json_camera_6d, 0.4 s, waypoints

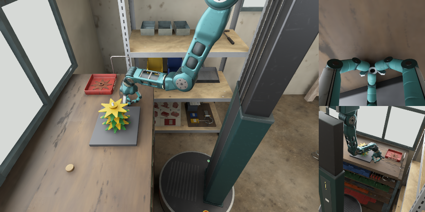R -170 -17 1069, 0 74 67, 61 53 -59, 14, tips 0 -14 135, 14 8 135, -14 8 136. Base. Camera 1518, 0 -74 -67
{"arm": {"position": [-0.170, -0.017, 1.069], "rotation": [0.792, -0.407, 0.455, 0.611, 0.533, -0.585], "gripper": 0.014, "thumb": [0.000, -0.014, 0.135], "index": [0.014, 0.008, 0.135], "middle": [-0.014, 0.008, 0.136]}, "base": [0.000, 0.000, 0.000]}

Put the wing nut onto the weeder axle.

{"arm": {"position": [-0.169, -0.031, 1.057], "rotation": [0.791, -0.410, 0.454, 0.612, 0.535, -0.583], "gripper": 0.000, "thumb": [0.000, -0.007, 0.130], "index": [0.000, 0.001, 0.126], "middle": [0.001, 0.000, 0.125]}, "base": [0.000, 0.000, 0.001]}
